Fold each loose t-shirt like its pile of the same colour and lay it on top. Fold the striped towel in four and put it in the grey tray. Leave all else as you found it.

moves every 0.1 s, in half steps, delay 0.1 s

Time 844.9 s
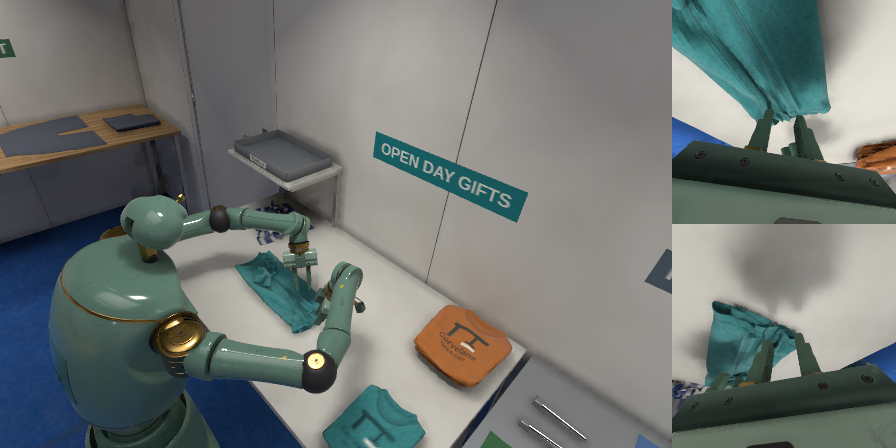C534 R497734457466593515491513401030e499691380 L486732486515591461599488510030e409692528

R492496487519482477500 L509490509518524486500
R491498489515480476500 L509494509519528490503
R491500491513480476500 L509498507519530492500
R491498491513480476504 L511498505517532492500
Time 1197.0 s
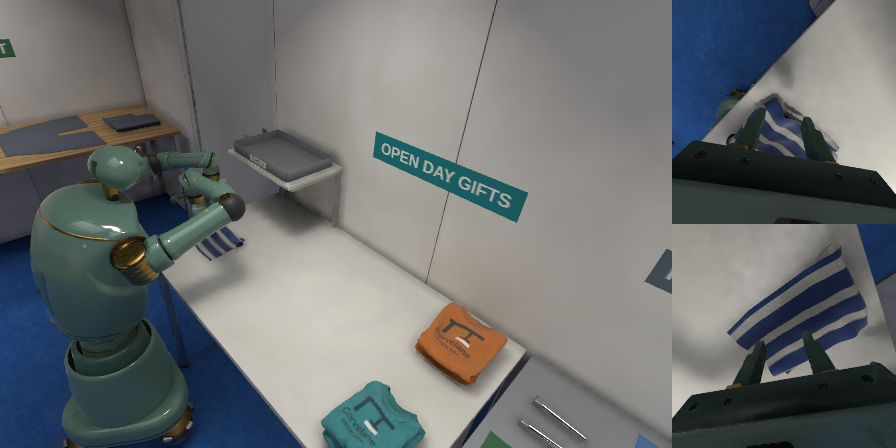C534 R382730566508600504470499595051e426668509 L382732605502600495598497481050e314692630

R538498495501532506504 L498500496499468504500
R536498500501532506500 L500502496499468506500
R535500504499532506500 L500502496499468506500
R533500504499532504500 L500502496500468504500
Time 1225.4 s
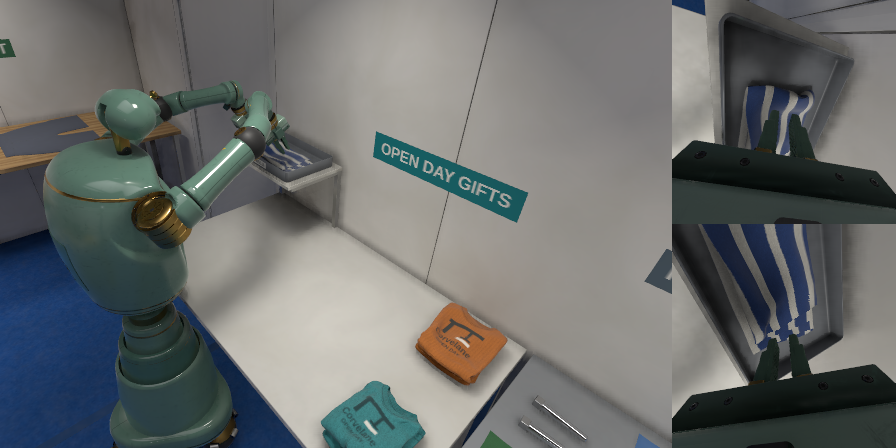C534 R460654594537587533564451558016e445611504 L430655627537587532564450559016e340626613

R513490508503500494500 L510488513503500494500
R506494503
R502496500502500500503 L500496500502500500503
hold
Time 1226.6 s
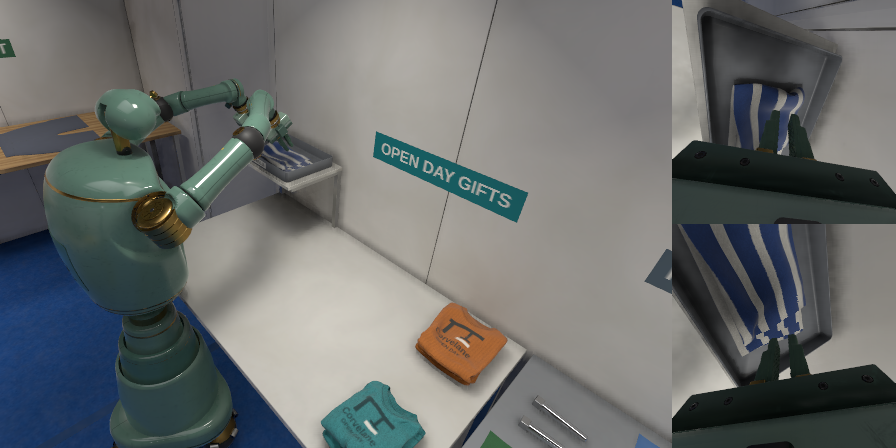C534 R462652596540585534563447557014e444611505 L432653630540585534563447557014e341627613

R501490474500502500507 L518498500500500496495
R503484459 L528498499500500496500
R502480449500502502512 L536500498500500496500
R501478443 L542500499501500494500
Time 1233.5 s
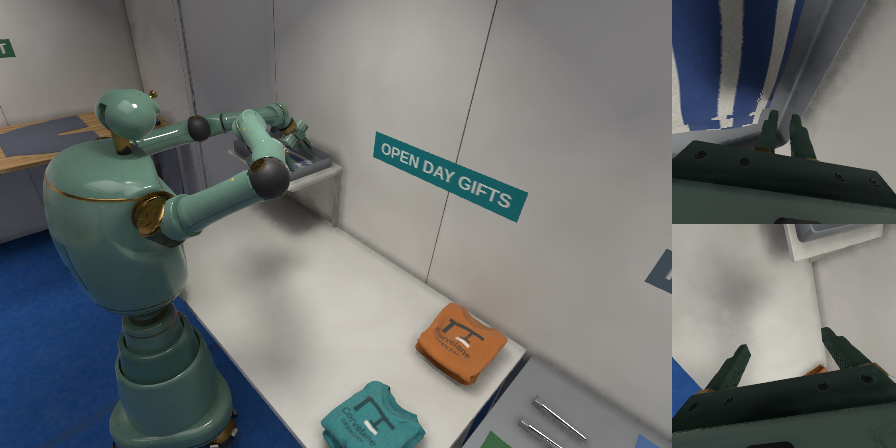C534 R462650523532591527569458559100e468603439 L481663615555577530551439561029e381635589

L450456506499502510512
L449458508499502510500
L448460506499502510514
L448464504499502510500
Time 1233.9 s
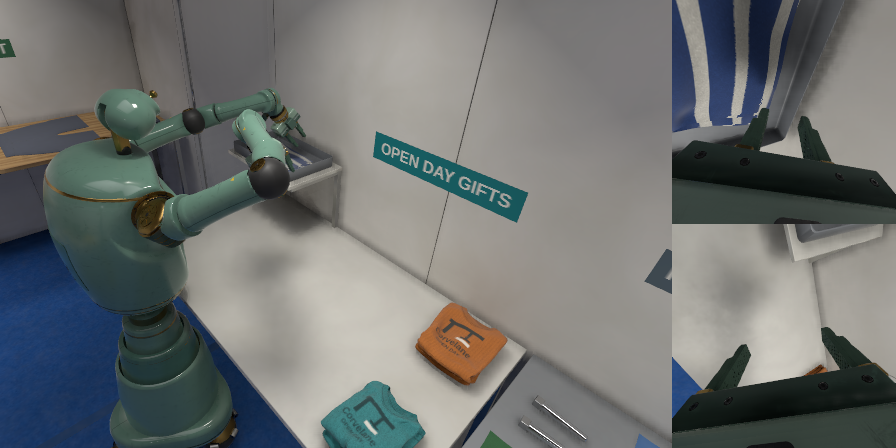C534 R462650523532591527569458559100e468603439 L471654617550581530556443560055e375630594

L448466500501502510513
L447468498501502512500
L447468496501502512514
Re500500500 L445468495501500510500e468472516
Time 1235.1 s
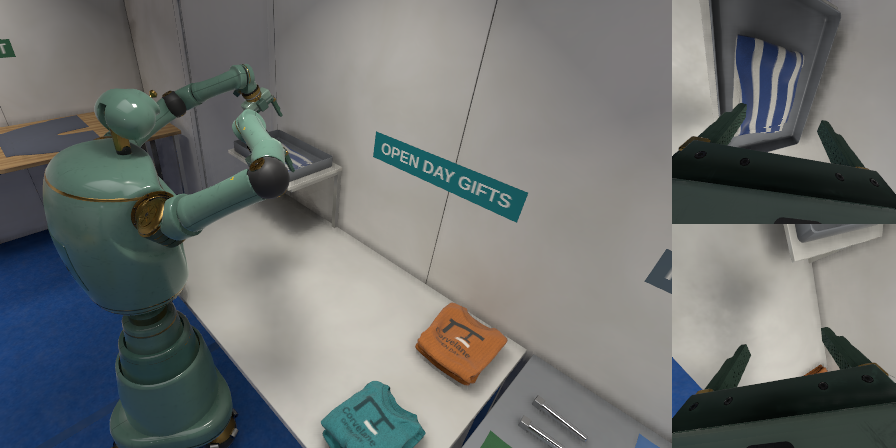C534 R462650523532591527569458559100e468602439 L443639615536588530567453557100e357618604

hold
hold
L485498496
L471498492498500500505
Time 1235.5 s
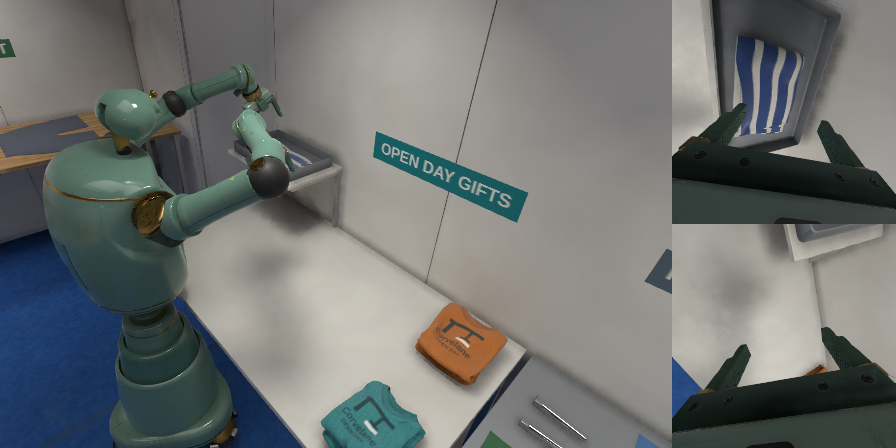C534 R462650523532591527569458559100e468602439 L443639615536588530567453557100e357618604

L456498489
L446498487498500502500
L438498484
L433498480498500502500
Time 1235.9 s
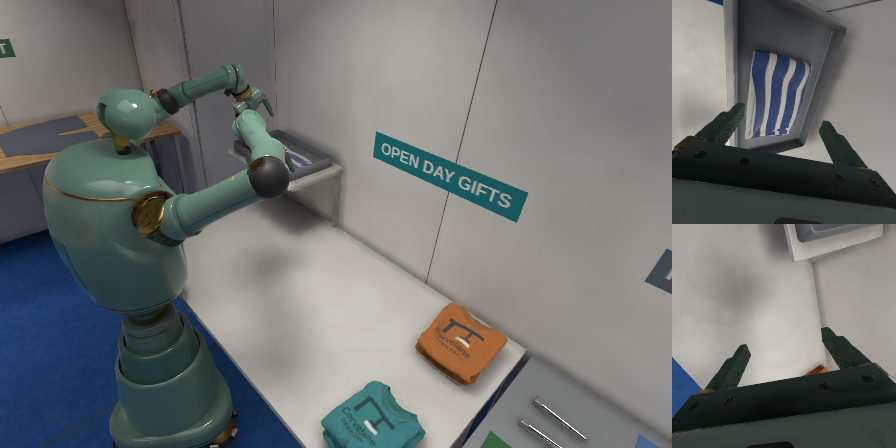C534 R462650523532591527569458559100e468602439 L433639612535589529568454558105e350618607

L433500478499500504500
L435500476
L437504476
L436508474498500502500
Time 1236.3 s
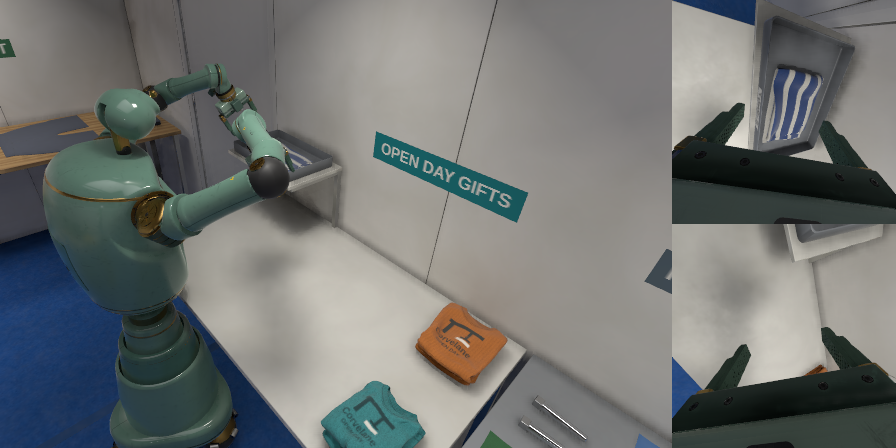C534 R462650523532591527569458559100e468602439 L419639607534589529568455558105e338616610

L436516474
L438522473498500502500
L444526475
L450528474499500504500
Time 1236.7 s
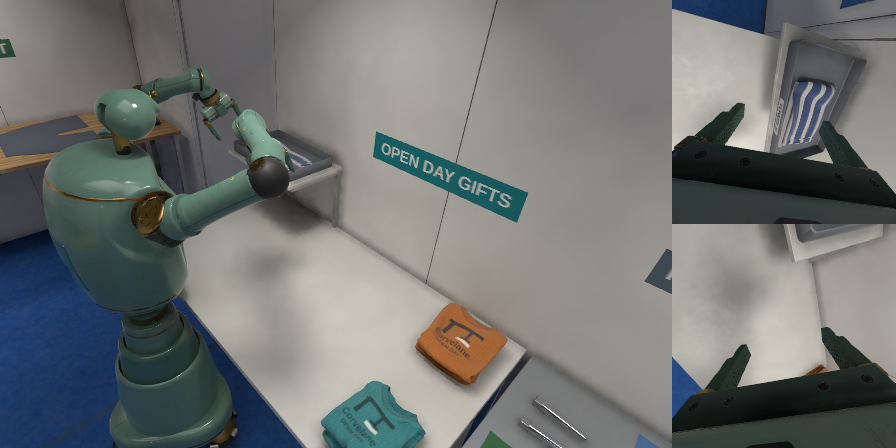C534 R462650523532591527569458559100e468602439 L406642602534590528568456558105e326617612

L461524479
L472518483498500502500
L485510490
L494502497
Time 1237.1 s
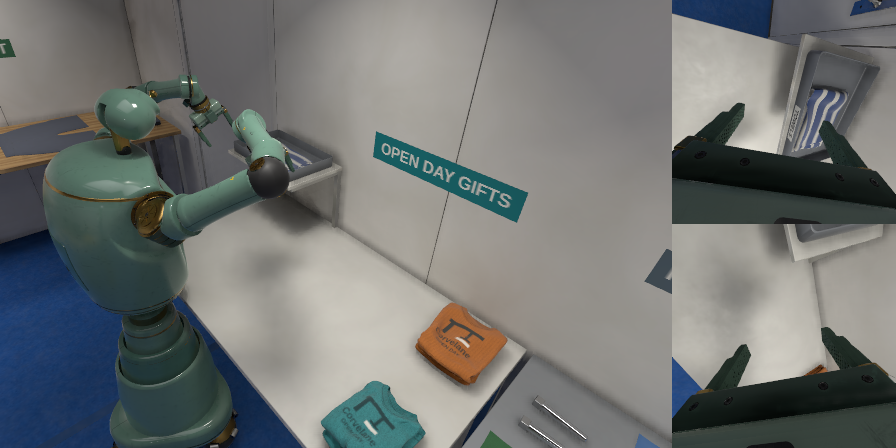C534 R462650523532591527569458559100e468602439 L399647598532590528569457559105e319618613

hold
hold
hold
hold
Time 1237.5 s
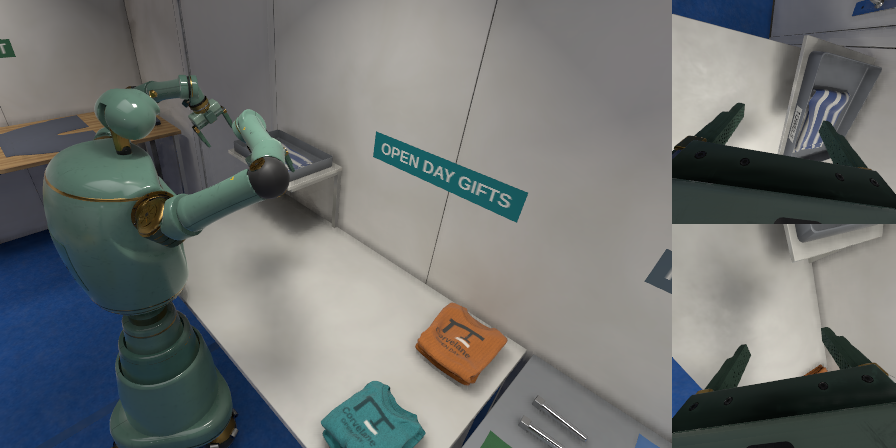C534 R462650523532591527569458559100e468602439 L399647598532591527569458559105e319618613

hold
hold
hold
hold
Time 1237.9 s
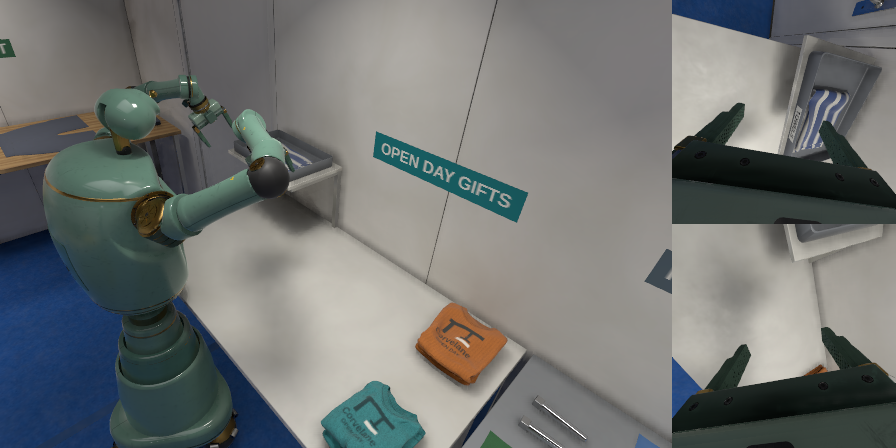C534 R462650523532591527569458559100e468602439 L399647598532591527569458559105e319618613

hold
hold
hold
hold
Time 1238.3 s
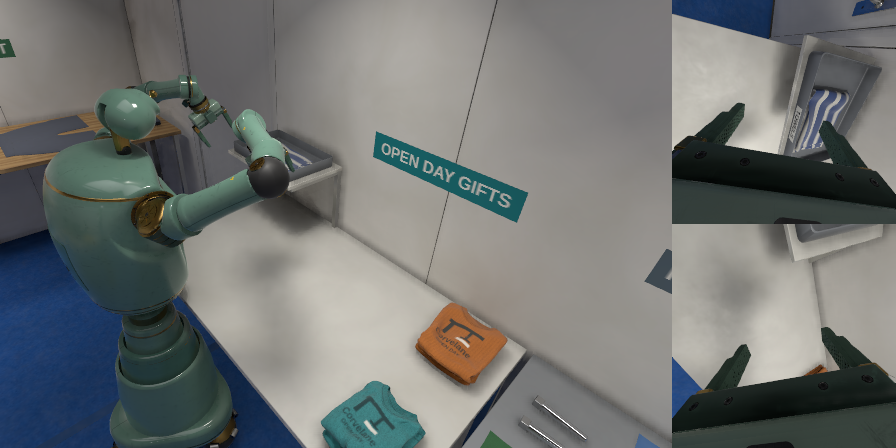C534 R462650523532591527569458559100e468602439 L399647598532591527569458559105e319618613

done
